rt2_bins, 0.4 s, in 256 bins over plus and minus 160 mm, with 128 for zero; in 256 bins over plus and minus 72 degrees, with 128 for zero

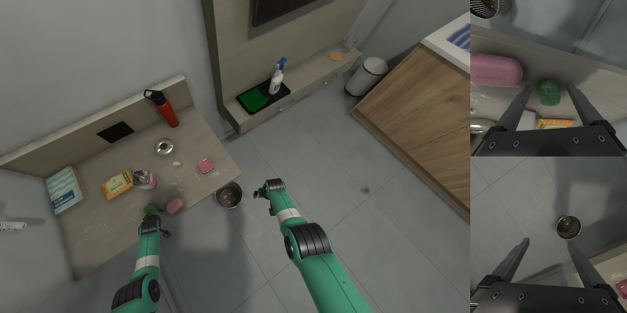R 373 -140 832, 0 0 -100, 0 100 0, 80. L 281 402 786, 23 36 -90, -84 55 0, 73. Base. Camera 256 1 1680, 36 1 -93, 2 -100 0

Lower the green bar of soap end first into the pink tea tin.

0 128 128 128 128 128 128 0 128 128 126 128 128 128 21 128 128 128
